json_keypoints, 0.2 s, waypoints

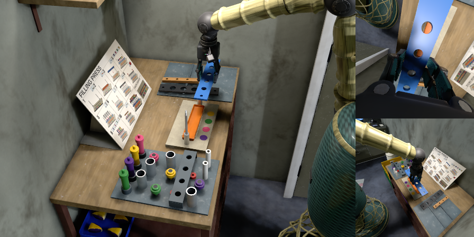R 637 -283 229, 0 0 -100, 100 -1 0, 52. Camera 405 997 1140, 21 -72 -66, -97 -25 -3
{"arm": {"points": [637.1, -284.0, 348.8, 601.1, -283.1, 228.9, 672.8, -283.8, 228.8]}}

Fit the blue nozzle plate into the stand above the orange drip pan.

{"arm": {"points": [649.2, -264.9, 348.6, 616.2, -264.0, 228.6, 682.0, -264.7, 228.5]}}
